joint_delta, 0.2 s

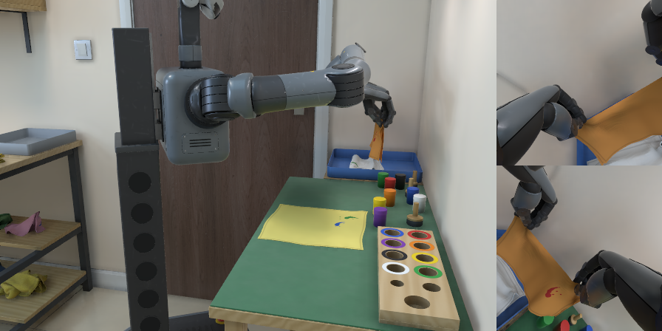R joints 87 43 -64 88 -135 89 -108, 648 -27 966, 21 -11 -97, 95 -21 23, 0, tips 16 48 120, 25 59 124, 6 57 123, -13 54 121. L joints 59 41 -37 88 45 -67 25, 745 131 964, 22 -1 -98, -92 34 -21, 0, tips 15 -50 119, 24 -53 124, 6 -56 125, -13 -49 121. Torso joints 530. Base. Camera -150 -1302 1220, 26 93 -26, 96 -27 -1

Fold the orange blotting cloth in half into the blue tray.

R515444489399480461458500t506527484i498478491m500491496r500500500 L536484482404502548469500t507475484i498522489m500513493r500500500 B500500500
